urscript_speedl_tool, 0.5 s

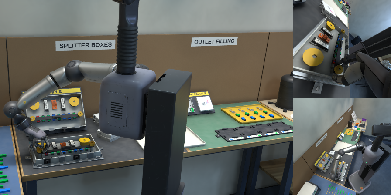R -398 806 1438, 0 100 0, 100 0 -5, 32, tips 13 17 104, 20 62 105, 6 61 105, -8 34 55. Base. Camera 857, 2 36 93, 100 -6 0

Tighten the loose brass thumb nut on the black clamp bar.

speedl(in_tool([-0.002, 0.001, 0.000, 0.01, 0.00, -2.08]), a=5)
rq_move(152)
set_thumb([0.000, 0.000, 0.000])
set_index([0.000, 0.000, 0.000])
set_middle([0.000, 0.000, 0.000])
set_ring([0.000, 0.000, 0.000])
set_base([0.000, 0.000, 0.000])
